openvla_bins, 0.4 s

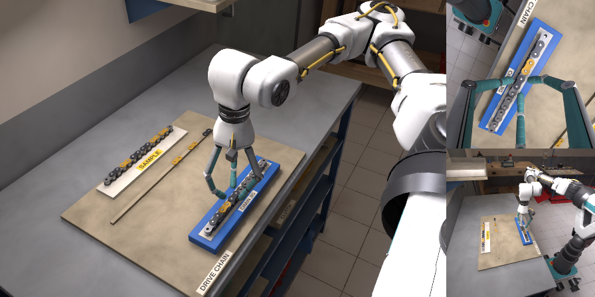R 21 97 853, 0 79 62, -83 -34 44, 32, tips 0 -23 200, 19 11 200, -19 11 200. Base. Camera 694, -3 -76 -65

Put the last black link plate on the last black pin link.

121 106 146 128 128 127 48 128 128 128 128 128 128 128 128 128 128 128 128
